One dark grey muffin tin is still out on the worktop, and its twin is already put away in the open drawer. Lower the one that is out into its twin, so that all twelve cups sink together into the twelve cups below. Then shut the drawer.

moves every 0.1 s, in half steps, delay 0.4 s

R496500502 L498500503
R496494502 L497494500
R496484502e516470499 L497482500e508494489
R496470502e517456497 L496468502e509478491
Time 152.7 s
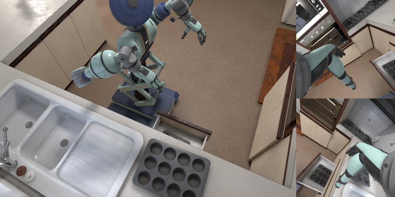C559 R486713392500600500589500455096t515488623i521606624m504606625r487607622e393709410 L549711467500600500411500546096t515512623i521394624m504394625r487393622e544688556

R496456502e516444499 L496456502e509468491
R496448502e519438501 L496448502e505466489
R497448500e519438501 L497448500e505466489
R497458500e518444498 L497456500e508470489
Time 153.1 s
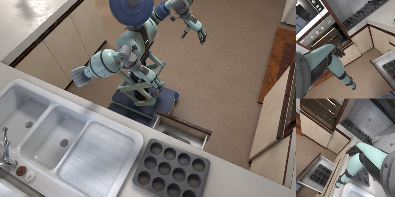C559 R486711392500600500589501455096t515488623i521606624m504606625r487607622e393708410 L549708466500600500411500546096t515512623i521394624m504394625r487393622e544687556

R496458502e516446499 L497460500e510470490
R496458502e516444499 L496458502e510470490
R496458502e517446497 L498458503e509470491
R496460502e517446497 L498460503e509470491
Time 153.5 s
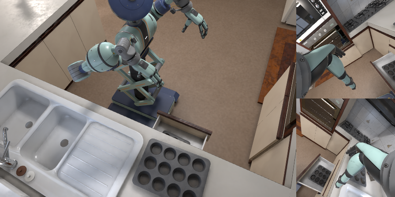C559 R486700392500600500589500455096t515488623i521606624m504606625r487607622e393698410 L549698467500600500411500546096t515512623i521394624m504394625r487393622e543678556

R496460502e517446497 L496460502e510470490
R496466502e515450496 L497466500e511472491
R496480502e515462493 L497480500e513482492
hold
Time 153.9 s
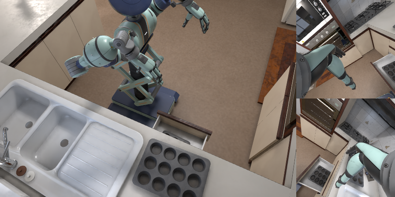C559 R486691392500600500589500455096t515488623i521606624m504606625r487607622e393689411 L549689467500600500411500546096t515512623i521394624m504394625r487393622e543669556

hold
hold
hold
hold
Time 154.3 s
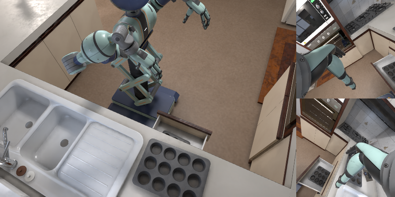C559 R486686392500600500589500455096t515488623i521606624m504606625r487607622e393682410 L549683467500600500411500546096t515512623i521394624m504394625r487393622e544660556

L496496502
Ri501500500r500494501
Ri502500500m501500500r500467498
Rm502500500r502438474
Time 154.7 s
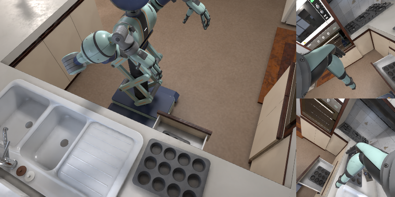C559 R486686392500600500589500455096t515488623i521606624m504606625r487607622e393682410 L549683467500600500411500546096t515512623i521394624m504394625r487393622e544660556

Rm502500500r502444453
Ri501500500r504468449
Rr502492471
hold
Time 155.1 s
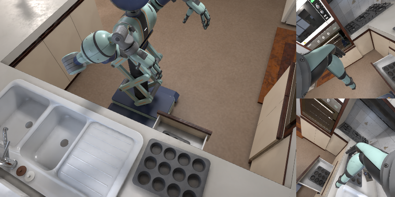C559 R486686392500600500589500455096t515488623i522605624m504606625r487586622e393682410 L549683467500600500411500546096t515512623i521394624m504394625r487393622e544660556

Rr500500495
R495504497t500503501i500494501m500497500
R495514487t500506501i500490501m500493500
R492528473t500509501i500488501m500490500
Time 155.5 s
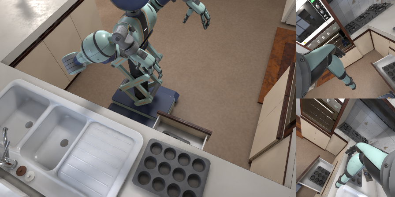C559 R486686392500600500589500455096t515488623i524605624m506606625r490540570e393682410 L549683467500600500411500546096t515512623i521394624m504394625r487393622e544660556

R488542458498498499500t500511501i500489500m500489500
R485556445t500511500i500490500m500489500
R483568437500498497500t500511500i500490500m500489500
R480574432t500511500i500495500m500489500
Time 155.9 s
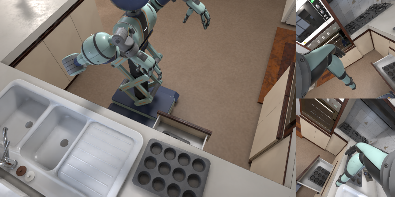C559 R486688390500600500589500455092t515492624i524597626m506602625r490540566e393683409 L549683467500600500411500546096t515512623i521394624m504394625r487393622e544660556

R476578429t500510500i500496500m500494500
R480594435501498508500t500504500i500496500m500495500e565630446
R483554454497498500500t500503500m500496500e576612455
R485534465t500502500i500498500m500497500e540568484
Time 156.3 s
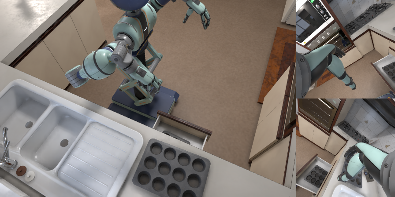C559 R484701378501600500590499456066t515505624i524585626m506588625r490540566e393697402 L549683467500600500411500546096t515512623i521394624m504394625r487393622e544660556

R485530472t501513499i500494500m500493499r500500498
R485540470497498500500t500501500i500499500m500499500r499500500
R486554454r500500501e503528502
R488568438498498499500r500500501e499528504
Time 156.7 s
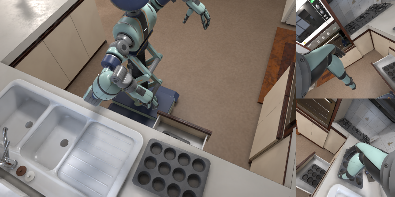C559 R483714364502600500590498457053t515512625i524580626m506581625r490540566e407726391 L550683466500600500411500546096t515512623i521394624m504394625r487393622e544660556

R488572430e501530506
R487572432498498499500i500501500
R487570435498498499500
R486568436498498499500
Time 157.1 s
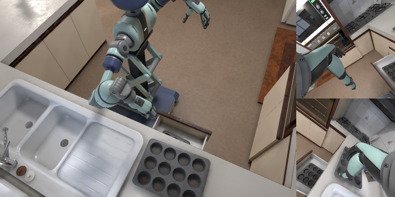C559 R481724355502600499591498458049t515515624i524579626m506579625r490540566e410737391 L549683467500600500411500546096t515512623i521394624m504394625r487393622e544660556

R486568436
R486572436498500499500
R486570436498498499500
R487568439
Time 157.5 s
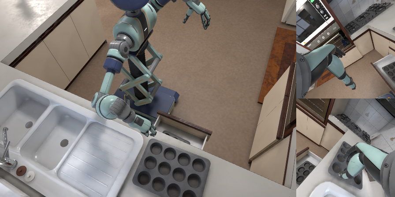C559 R479740339503600499591497459051t515514625i524580626m506579625r490540566e411745392 L549683467500600500411500546096t515512623i521394624m504394625r487393622e544660556

R485560445498500499500
R485552455
R490536469
R493524483498500499500
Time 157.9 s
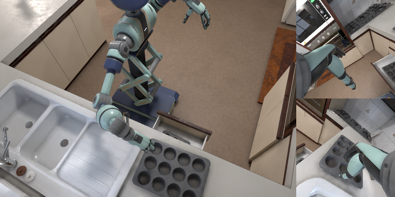C559 R477756325504600499592496460051t515514625i524580626m506579625r490540566e412748393 L549683466500600500411500546096t515512623i521394624m504394625r487393622e544660556

R495510497
R497504505
hold
hold
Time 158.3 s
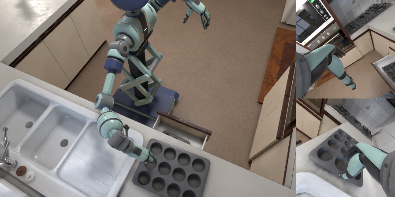C559 R475766315504600499592496460051t515514625i524580626m506579625r490540566e415747391 L549683466500600500411500546096t515512623i521394624m504394625r487393622e544660556

hold
hold
R495498507
hold
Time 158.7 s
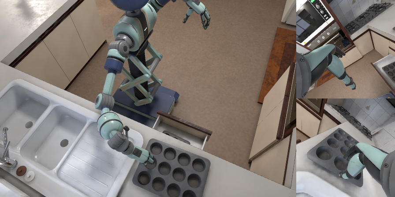C559 R475767314505600498592495461051t515514625i524580626m506579625r490540566e416747391 L549683467500600500411500546096t515512623i521394624m504394625r487393622e544660556

hold
hold
R494516505
R493530507
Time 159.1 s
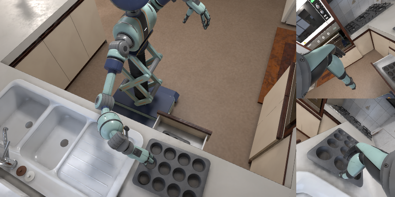C559 R475766314505600498592495461051t515514625i524580626m506579625r490540566e416747391 L549683467500600500411500546096t515512623i521394624m504394625r487393622e544660556

R493542507
R494546505
R494544505
R495538507
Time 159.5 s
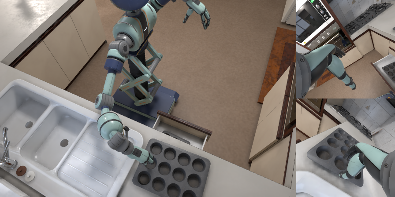C559 R475768314505600498592495460051t515514625i524580626m506579625r490540566e416748392 L549683467500600500411500546096t515512623i521394624m504394625r487393622e544660556

R497532505
R497528505
R497516505
hold
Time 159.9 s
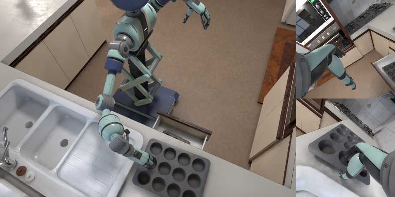C559 R474778315505600499592495460051t515514625i524580626m506579625r490540566e415752393 L549683467500600500411500546096t515512623i521394624m504394625r487393622e544660556

hold
Rt500504500i500496500m500497500
Rt500505500i500495500m500495500
Rt500505500i500495500
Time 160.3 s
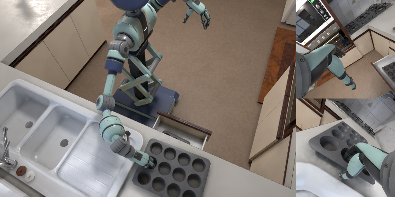C559 R474782314505600498592495461051t515514625i524580626m506579625r490540566e415755394 L549683467500600500411500546096t515512623i521394624m504394625r487393622e544660556

Rt500505500i500495500m500495500
Rt500504500i500494500m500495500
Rt500504500i500494500m500495500
Rt500504500i500494500m500495500
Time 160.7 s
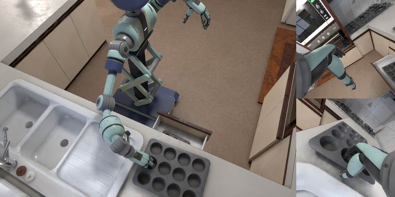C559 R474782314505600498592495460044t515517625i524577626m506576625r490540566e415755394 L549683467500600500411500546096t515512623i521394624m504394625r487393622e544660556

Rt500505500i500494500m500495500
Rt500505500i500493500m500495500
Rt500505500i500493500m500495500
Rt500505500i500492499m500495500
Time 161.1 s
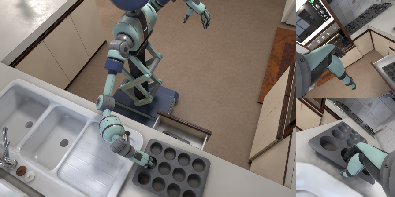C559 R474782314505600498592495460034t515522625i524572626m506570625r490540566e415755394 L549683467500600500411500546096t515512623i521394624m504394625r487393622e544660556

Rt499500500i500492499m501500500
Ri500493499
Rt500508498i499496499m500496499
Rt502523493i498491497m499489496r500500498
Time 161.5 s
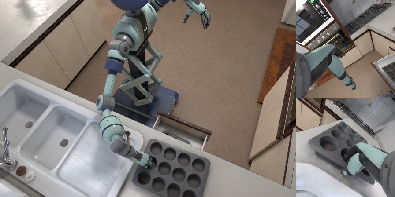C559 R474782314505600498592495460024t515526625i524566626m506565626r490540566e415755394 L549683467500600500411500546096t515512623i521394624m504394625r487393622e544660556

R495504507t504534487i497485494m499484493r500500497
Rt504535485i497482493m499483492
Rt503532487r500500497
Ri497482493r500500497
Rt503530488
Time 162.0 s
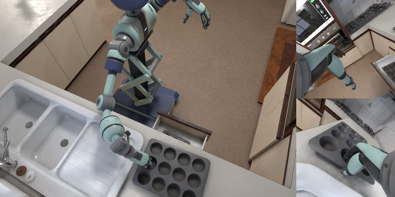C559 R474782314505600498592495460020t515528624i524562626m506564625r490540566e415755394 L549683467500600500411500546096t515512623i521394624m504394625r487393622e544660556

Rr500500497
R497494508
R494482508
R491464509503500507500m499482492r500501498
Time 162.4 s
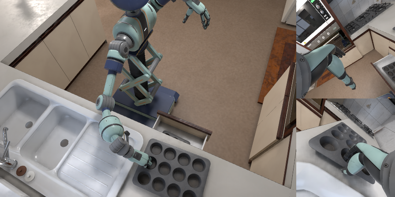C559 R474782314507600498592493460016t516531623i524562625m507563625r490540562e415756395 L549683467500600500411500546096t515512623i521394624m504394625r487393622e544660556

R488446511
R482434515503500507500t503527489i497481492m498482491r500501498
R480426515503500507500
R481424513504500508500t502522491i498480492m497481490r500501499
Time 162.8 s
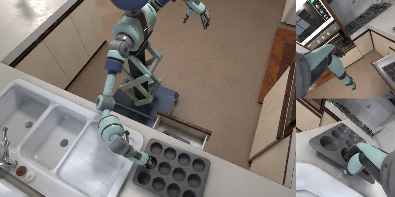C559 R474781315507600498592493461015t516532623i523562625m507564625r490540559e414755395 L549683466500600500411500546096t515512623i521394624m504394625r487393622e544660556

R481424513504500508500
R480426515
R478428517503500507500t501519493i497486495m500486494r500501499
R480430515504500508500
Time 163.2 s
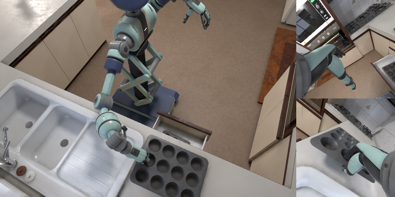C559 R472767316504600498592496461009t516538621i522561625m506563625r490541557e413748392 L549683467500600500411500546096t515512623i521394624m504394625r487393622e544660556

R478428514
R478426514502502504500
R481422513t502521492i498484493m500484492
R485420511500500503500
